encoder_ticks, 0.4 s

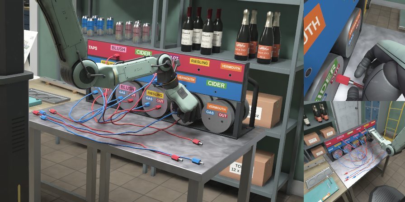R joints 18 14 84 -14 -71 86, 654 -208 53, 46 27 -85, -1 -95 -31, 11, tips 22 35 129, 23 78 130, 8 52 89, -13 49 79. Torso joints 758. Base. Camera -860 -985 558, 82 51 -25, 54 -84 7
2257,2207,3004,1891,1243,3030,11,22,35,129,23,78,130,8,52,89,-13,49,79,758,0,0,2048

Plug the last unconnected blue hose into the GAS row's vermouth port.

2256,2209,3001,1890,1244,3030,12,23,35,129,24,78,130,8,52,89,-13,49,80,758,0,0,2048
